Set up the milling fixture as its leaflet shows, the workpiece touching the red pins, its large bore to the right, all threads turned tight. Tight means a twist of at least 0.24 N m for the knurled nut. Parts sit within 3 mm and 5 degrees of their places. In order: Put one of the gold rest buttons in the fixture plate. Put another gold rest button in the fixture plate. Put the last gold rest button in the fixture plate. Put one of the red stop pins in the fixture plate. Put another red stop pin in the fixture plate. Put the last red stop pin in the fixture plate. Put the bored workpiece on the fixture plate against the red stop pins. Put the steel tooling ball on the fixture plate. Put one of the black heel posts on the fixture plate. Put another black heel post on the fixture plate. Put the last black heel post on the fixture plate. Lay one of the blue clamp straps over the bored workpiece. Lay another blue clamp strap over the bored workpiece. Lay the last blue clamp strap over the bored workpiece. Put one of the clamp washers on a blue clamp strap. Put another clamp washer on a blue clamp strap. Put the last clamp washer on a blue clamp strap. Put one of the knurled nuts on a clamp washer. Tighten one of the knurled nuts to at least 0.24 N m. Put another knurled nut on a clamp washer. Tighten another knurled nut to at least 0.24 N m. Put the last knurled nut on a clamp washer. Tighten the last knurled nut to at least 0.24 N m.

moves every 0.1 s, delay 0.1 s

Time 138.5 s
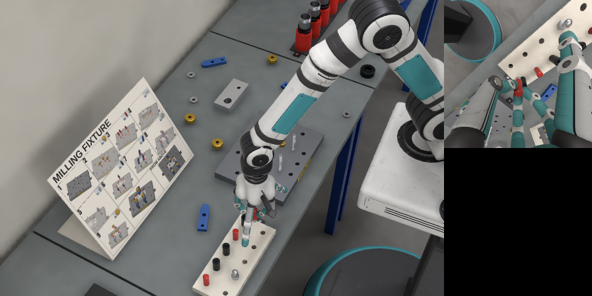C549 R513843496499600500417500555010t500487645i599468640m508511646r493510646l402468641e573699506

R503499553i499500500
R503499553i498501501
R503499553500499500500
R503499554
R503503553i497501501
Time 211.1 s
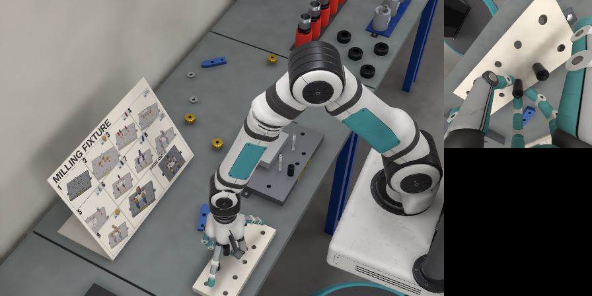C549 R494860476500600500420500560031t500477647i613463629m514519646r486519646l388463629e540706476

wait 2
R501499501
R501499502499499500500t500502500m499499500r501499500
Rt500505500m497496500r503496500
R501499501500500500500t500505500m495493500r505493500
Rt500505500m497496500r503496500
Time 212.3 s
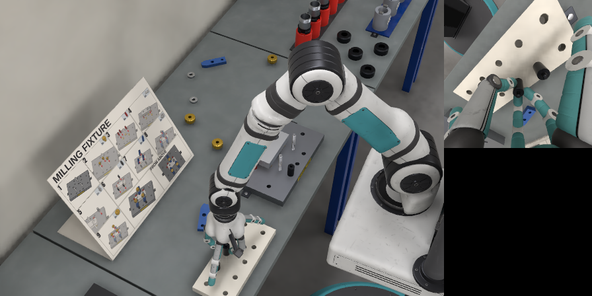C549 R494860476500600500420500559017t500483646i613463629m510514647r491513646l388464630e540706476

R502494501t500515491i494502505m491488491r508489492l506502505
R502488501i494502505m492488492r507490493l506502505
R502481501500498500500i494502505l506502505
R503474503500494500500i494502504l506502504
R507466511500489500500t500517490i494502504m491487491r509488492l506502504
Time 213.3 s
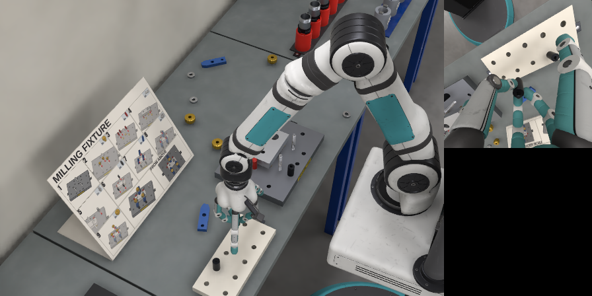C549 R502840488500600499406500535014t500485645i594469642m509512645r492511645l405469643e560693481

R530496542501482500500l504501502
R530499542500482500500
R530500542500483500500
R530500543501483500500
R530499542501482500500
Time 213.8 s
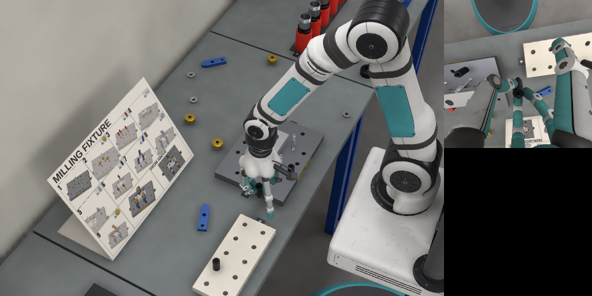C549 R518838511500600499400500502014t500485645i590471645m509512645r492512645l410471645e569690488

R529499542501482499500
R530500542501483499500
R530500543501483500500
R530500543501482500500
R529500543501482499500
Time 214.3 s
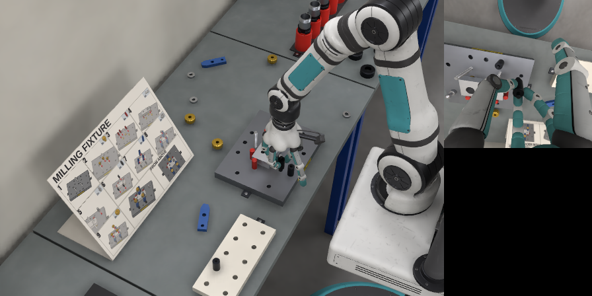C549 R534838533500600499405499469014t500485645i590471645m509512645r492512645l411471645e575690496

R529502542501482499500
R529507541501483500500
R526516538501483500500
R522524531501484499500
R514525520501487499500
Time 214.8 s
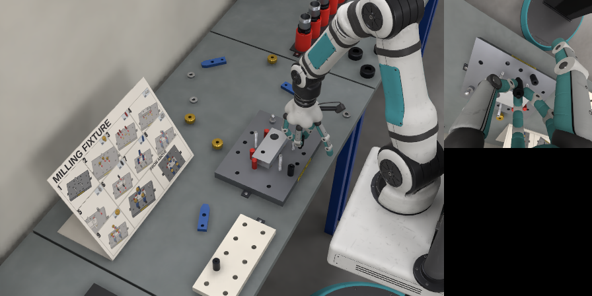C549 R549842555500600499421499439014t500485645i590471645m509512645r492511645l411471645e578693508

R506522509501491500500
R502514502501495500500
R500507500t500520487m489483487
hold
hold
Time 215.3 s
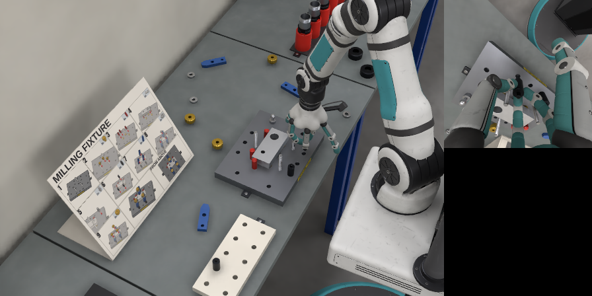C549 R553852560500600500431500428014t500485645i590471645m509512645r492511645l411471645e575699518

R501499500
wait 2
R500500500
R499501500
R500503500
R501504500
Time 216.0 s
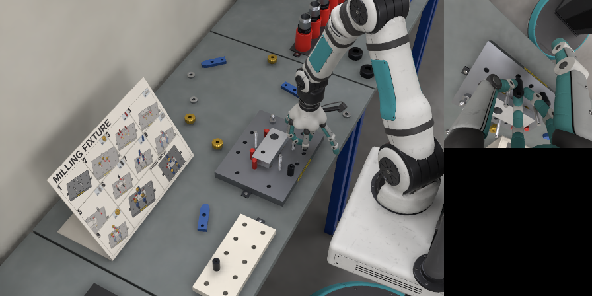C549 R553852560500600500430500428014t500485645i590471645m509512645r492511645l411471645e575700518

R501504500
R501504499
R501504499
R501504499
R500504499
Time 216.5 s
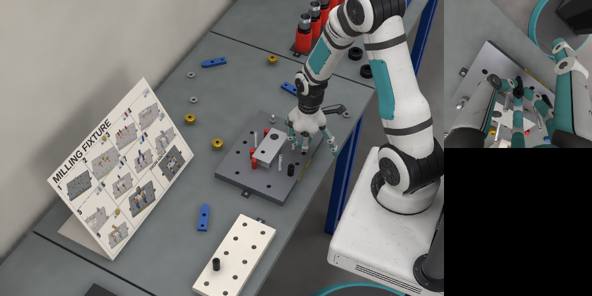C549 R553855561500600500430500428014t500485645i590471645m509512645r492511645l411471645e574701521

R500504499
R501504500
R501504500
R501504500
R501504500
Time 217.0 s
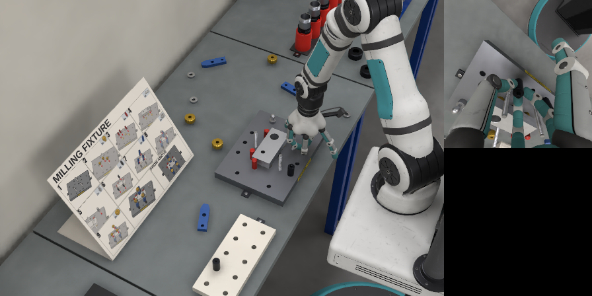C549 R553858560500600500430500428014t500485645i590471645m509512645r492511645l411471645e573703523

R501504500
R501503500
R501502500
hold
hold
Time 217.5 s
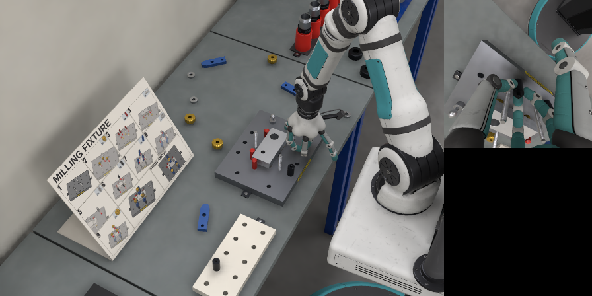C549 R553859560500600500430500428014t500485645i590471645m509512645r492511645l411471645e572704524

R501499500
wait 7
Rt500514491m491488491r508490493
Rt500504498m497496498r502497498
Rt500499500m501500500r500501500
hold
Rt500499500m500500499r499500500
Rm500500499r499500499
Rt500497499m502502499r498502499
Rt500496500m502503500r498503500
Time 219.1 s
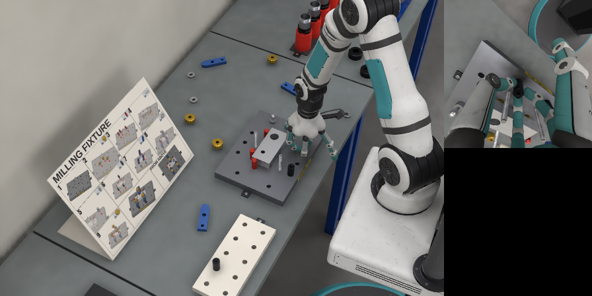C549 R553859561500600500430500428018t500482646i590471645m511514645r490513645l411471645e572704524

Rt500497500m502503500r498503500
Ri505498497r498503501l494498497
R501498499t500499501i513496492m501502501l487496492
R501494499t500498501i513496492r499502501l484495490
R500487499t500498501i513496492m501502501r499502501l485495490
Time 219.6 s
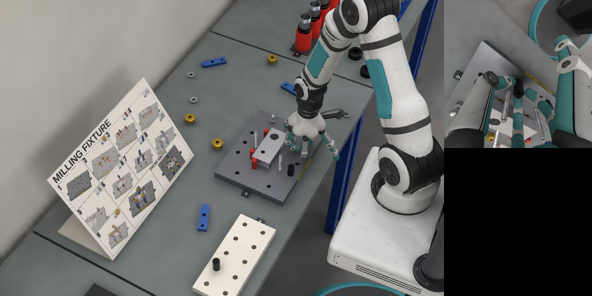C549 R553859561500600500430500428026t500479646i597468641m513517646r488517646l404469641e572704524

R500474498500503500500i511497492r499502501l489496492
R497464493500507500500t500499500i510497492l492497493
R489466481500512500500
R481476470500516500500l496499496
R477487463499518500500l497499498
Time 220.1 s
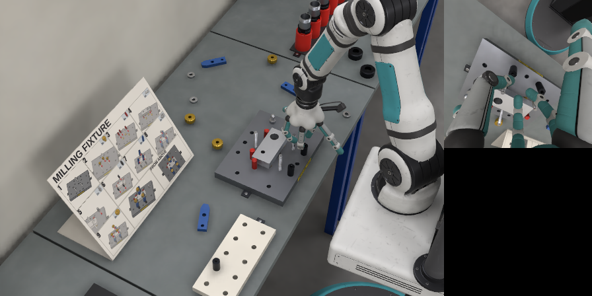C549 R549845555500600501421501438030t500477646i611464630m514519646r487519647l391464633e576696512

R475494461499518500500
R474498461500518501500l497499497
R474500460500518501500
R475500460499518501500
R475500460499518500500
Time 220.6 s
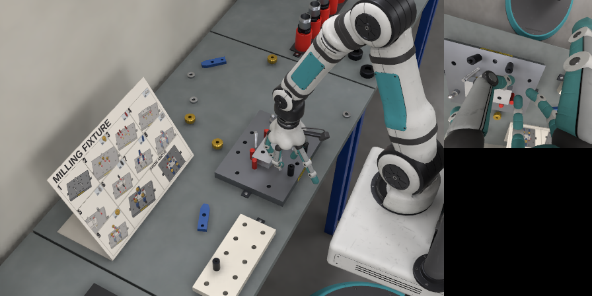C549 R535842534501600501405501468030t500477646i612464630m514519646r487519647l388463629e573692500

R474500460499518500500
R474500460499518501500
R474500460499518501500
R475500460499518501500
R475500461499518501500
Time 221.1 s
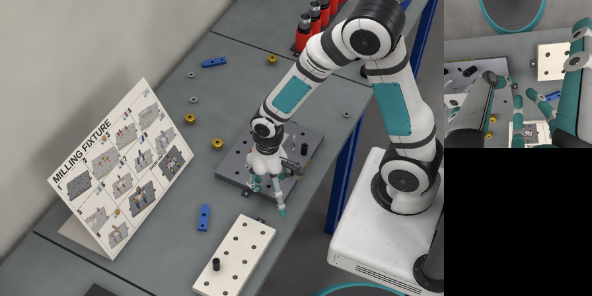C549 R520842512501600501400501502030t500477646i612464630m514519646r487519647l387463629e567692491

R474500461499518501500
R474500460499518500500
R474499460499518500500
R474499461499518501500
R474500461499518501500
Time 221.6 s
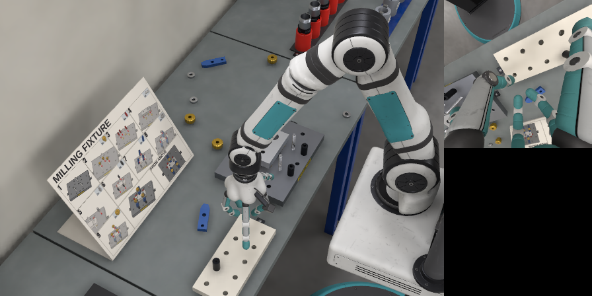C549 R506842491501600501407501536030t500477646i612464630m514519646r487519647l387463629e560693482

R474500461499518501500
R475502461499518501500
R475506462499518501500
R477514465499517500500
R484526476499515500500
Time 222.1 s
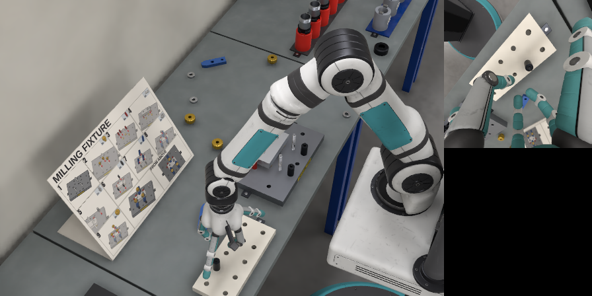C549 R491844470500600500424500565030t500477646i612464630m514519646r487519647l387463629e551698474

R492535487499512501500
R498531496
R501522500500502501500
R501512501
R502506500
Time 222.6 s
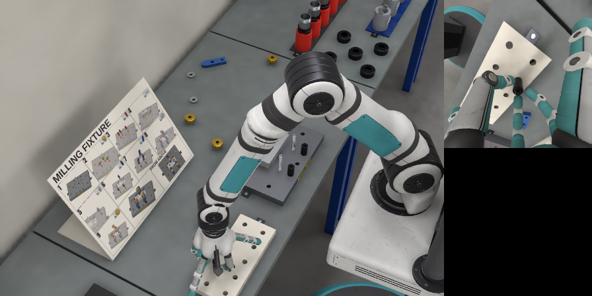C549 R487859465500600500434500575030t500477646i612464630m514519646r487519647l387463629e539708470

R501502501
hold
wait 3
R501499502t500501500m499499500r501498500
Rt500505500m497496500r503496500
Rt500508500m495493500
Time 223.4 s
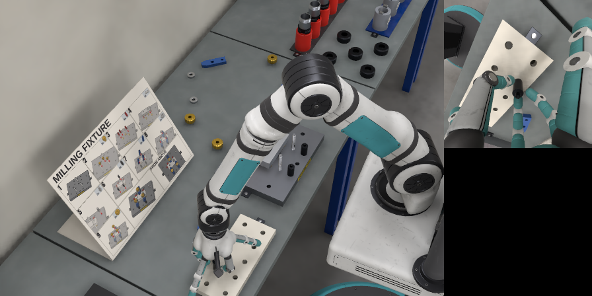C549 R487860465500600500434500575030t500477646i612464630m514519646r487519647l387463629e537709470

Rt500505500m497496500r503496500
Rt500505500m497496500r503495500
Rt500501499m499499499r500499499
Rt500509495i498501502m495493496r504494496l503501502
Rt500517489i494502505m491487491r509488491l506502505
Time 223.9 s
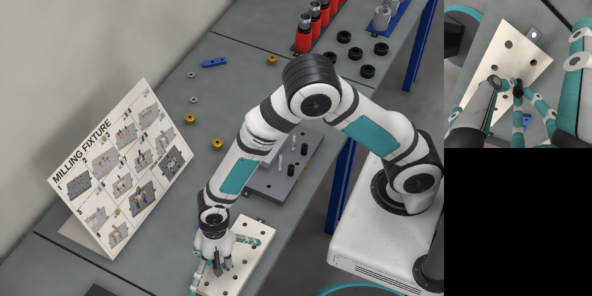C549 R487860465500600500434500575017t500483647i612464630m510514647r490513647l387463629e537709470

R501498501t500520487m489484488r511486489l506502505
R501493501t500521487i494502505m488483488r511485489l506502505
R501488501t500521486i494502505m488483487l506502505
R502481501500504500500i494502505r511485489l506502505
R502474504500511500500i494502504l506502504
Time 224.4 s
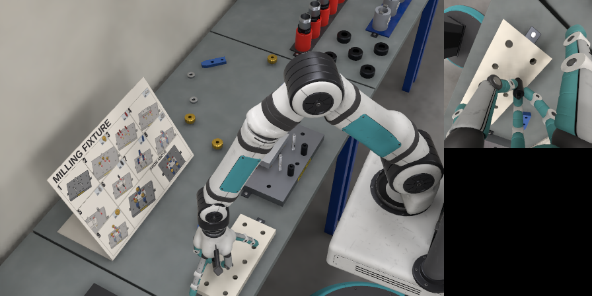C549 R487858465500600500434500575014t500486645i605466636m509513646r491512645l395466635e539707470

R504468516500521500500i494502504l506502504
R507467529500529500500i495502503l506502504
R509474540499533500500i494502504l507502504
R510484547500535500500m488482487l507502504
R511493550500535499500
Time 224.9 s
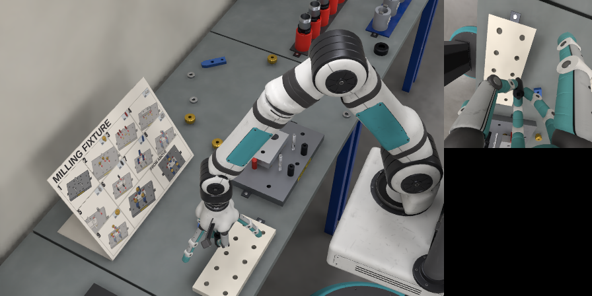C549 R490844476500600499470500596014t500486645i597469641m509513646r491512645l404468642e550699476

R510497551500534500500l504502502
R510499551501534500500
R511499551501534500500
R511499551501534500500
R511499551501534500500
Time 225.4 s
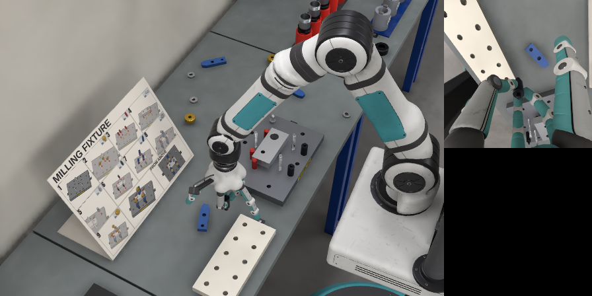C549 R495842504500600499535501594014t500486645i594470644m509513646r491512645l410471645e554697488

R511499551501534500500
R511499551501535500500
R511499551501535500500
R511499551500534500500
R511499551500534500500
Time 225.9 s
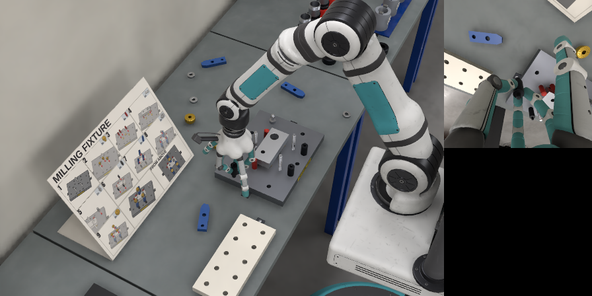C549 R501842531499600500585501552014t500486645i594470644m509513646r491512645l410471645e556699500

R511499551501534499500
R511500551501534499500
R510501550501534500500
R510507548501534500500t500520487m488482486r511486490l501500500
R509514542501532500500
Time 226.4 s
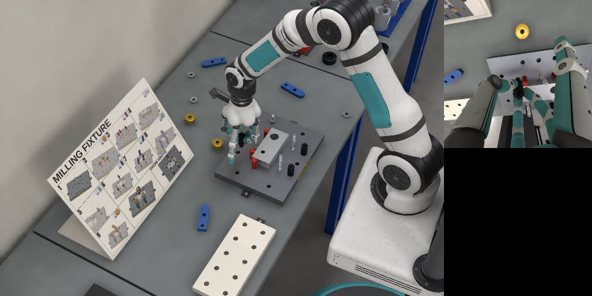C549 R507842559500600499599500490014t500486645i594470644m509513646r491512645l410471645e557704513

R506519528501525500500
R503519513501517500500
R502513503501509500500
R501506500
R501501499
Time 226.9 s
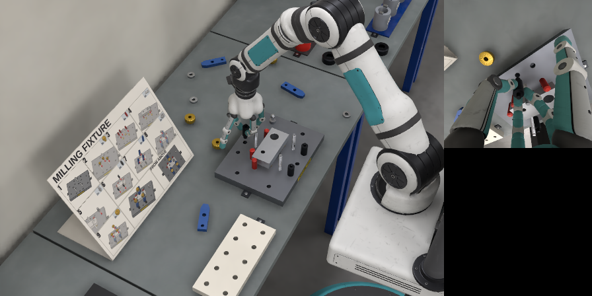C549 R509851572500600500587500451014t500486645i594470644m509513646r491512645l411471645e555712523

hold
hold
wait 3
R500499499
hold
hold
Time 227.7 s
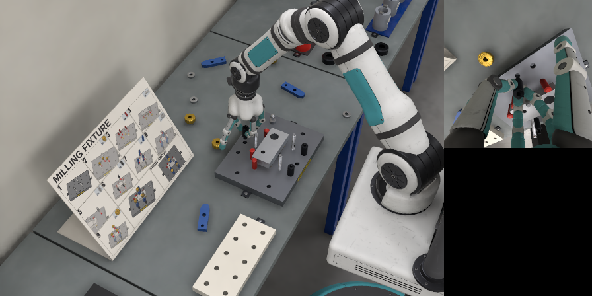C549 R509852572500600500587500451014t500486645i594470644m509513646r491512645l411471645e555712523

hold
R501499499
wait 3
R501500500499500499500
R500501500499500498500
R499502500499500498500
R500502500
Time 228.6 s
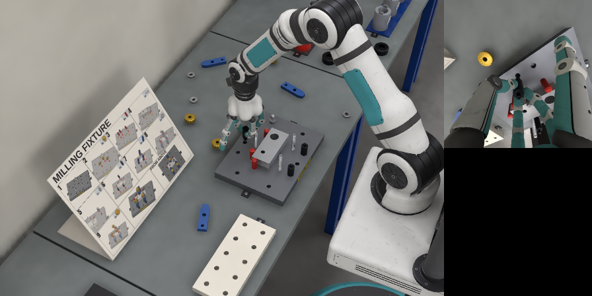C549 R509852572502600499587498451014t500486645i594470644m509513646r491512645l411471645e554713523

R501503500m488481485r511487490
R501504500
R501504499
R501504499
R501504500
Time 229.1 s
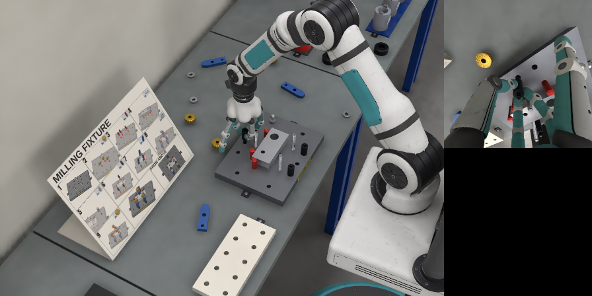C549 R509855572503600499587497451014t500486645i594470644m509513646r492512645l411471645e553715524

R501504500
R501504500
R501504499
R501503499
R501504499
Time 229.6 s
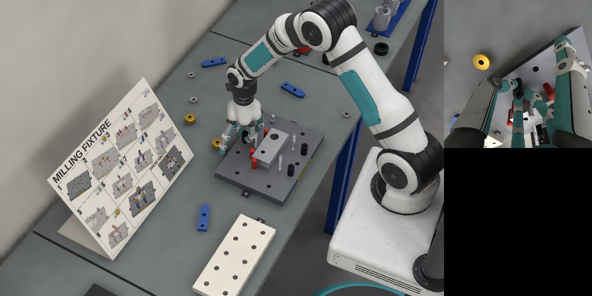C549 R509858572502600499587497451014t500486645i594470644m509512646r492512645l411471645e552716525

R501504500
R501504500
R501503499
R501501499
hold
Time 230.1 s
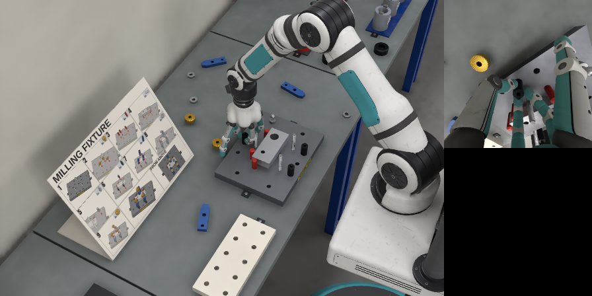C549 R509860572502600499587497451014t500486645i594470644m509512646r492512645l411471645e551718526

hold
R501499500
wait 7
Rt500514491m491486490r508491493
Rt500504498m497496498r502497499
Rt500499500m500501500r500501500
Rr500501500
Rt500500499m500500499r500501499
Rt500500499m501500499r500501499
Rt500497500i501500499m502503500r498503500l498499499
Rt500495500m503504500r497504500
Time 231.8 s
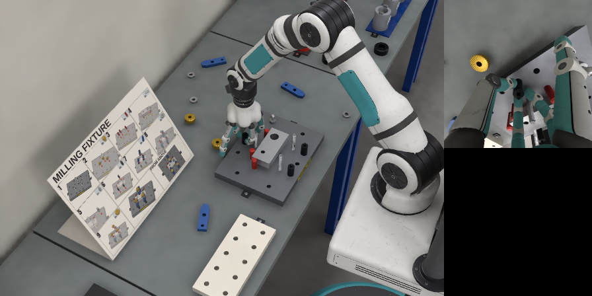C549 R509860572503600499587497451018t500483645i594470644m510514646r490514645l411471645e551718526

hold
Ri508497495l490497495
R501498499t500499501i513495491r499501501l487496492
R501494499501500502500t500499501i513495491m501501501r499501501l487496492
R501487499501499503500t500496501i511496492m502503501r497503501l488496491
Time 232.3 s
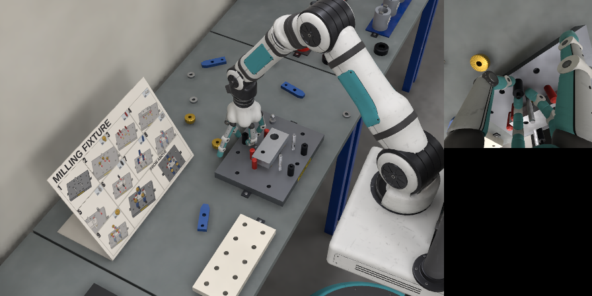C549 R509859572502600499587498451028t500478646i602467638m513518646r488518646l401468639e551718526

R502474500500497502500t500493501i507498494m504505501r496505501l491497493
R503463502500494500500t500494500i504499496l492498494
R507460509500488500500i504499496l495498496
R513463517500484500500t500499500
R519470527500482500500i502499498
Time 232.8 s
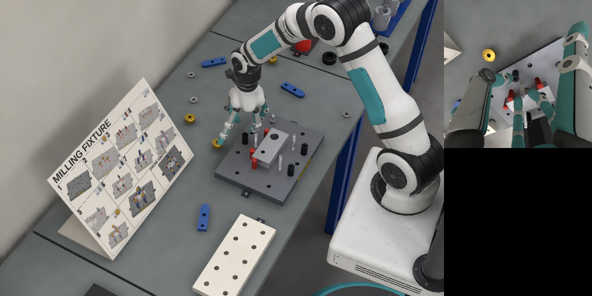C549 R511843575500600500593500463040t500472646i609465633m517523647r484523647l388464630e557709521

R523478533500481500500i502499498
R525487536500482500500i503499498
R526492537500482499500i504499496
R527496537500482499500i503499497
R527498537500482500500
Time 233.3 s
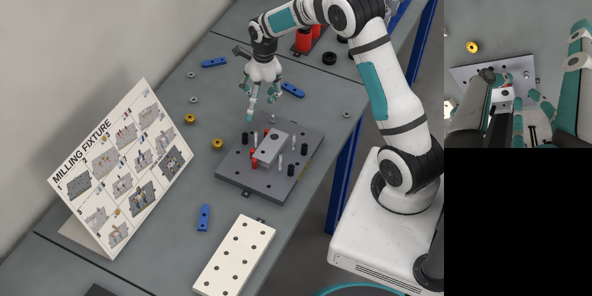C549 R524834593500600500600500497041t500471647i612464630m517523647r484523647l388463629e566708525

R527501537500481500500
R527503537500481500500
R527505537501482500500
R526508536501482500500
R525512535501482500500
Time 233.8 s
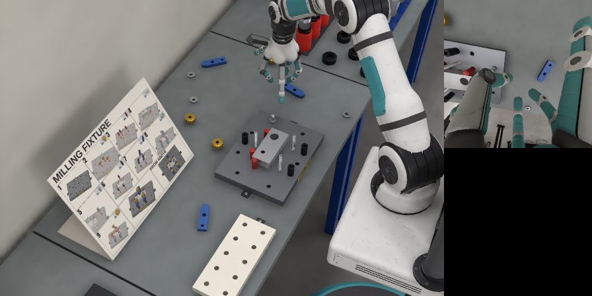C549 R538836614500600500595501532041t500471647i613463629m517523647r484523647l388463629e571715536

R524517533501482500500
R522524530501482500500
R519530526500481500500
R514535519500482500500
R509537512501484500500
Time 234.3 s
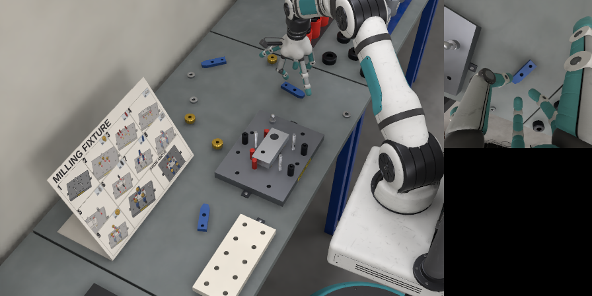C549 R550849631500600499578501562041t500471647i613463629m517523647r484523647l388463629e575729548

R504532505502488500500
R502523501501492500500
R501513498
R501506498
R500501499501500500500
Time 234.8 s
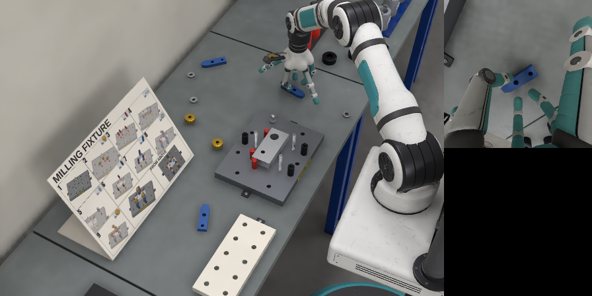C549 R552863633500600499567501574041t500471647i613463629m517523647r484523647l388463629e575740554

hold
hold
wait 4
R500498498
hold
hold
